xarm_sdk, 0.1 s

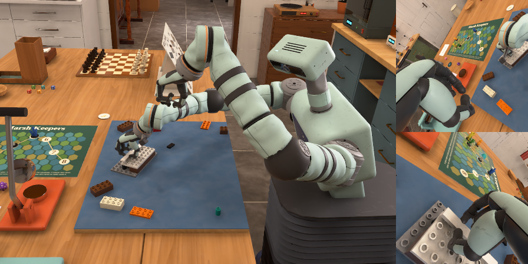R 743 -44 55, 2 0 -100, 92 -39 2, 5, tips 15 27 90, 15 51 91, 5 38 53. L 587 205 368, 0 0 -100, -90 44 0, 0, tips 15 -30 90, 15 -48 92, 5 -37 62. Base. Camera 566 1036 775, -5 -87 -50, -100 4 3
right.set_servo_cartesian([742.8, -43.8, 54.8, 178.8, -0.4, 67.2])
right.set_gripper_position(51)
right.move_thumb(15.1, 26.8, 89.9)
right.move_index(15.0, 51.0, 91.2)
right.move_middle(5.4, 37.6, 52.8)
left.set_servo_cartesian([586.7, 205.0, 368.1, 180.0, -0.1, -116.0])
left.set_gripper_position(0)
left.move_thumb(14.9, -30.4, 90.3)
left.move_index(15.3, -47.9, 92.0)
left.move_middle(5.5, -36.5, 61.9)
base.move(0.0, 0.0, 0.0)

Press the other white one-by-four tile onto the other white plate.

right.set_servo_cartesian([742.4, -44.8, 52.0, 178.6, -0.3, 67.3])
right.set_gripper_position(0)
right.move_thumb(15.7, 34.0, 86.6)
right.move_index(16.0, 43.4, 87.7)
right.move_middle(5.5, 37.7, 52.8)
left.set_servo_cartesian([586.7, 204.7, 368.2, 179.9, -0.1, -116.0])
left.move_thumb(15.0, -30.4, 90.3)
left.move_index(15.3, -48.0, 91.2)
left.move_middle(5.4, -36.6, 61.5)
base.move(0.1, 0.1, 0.0)
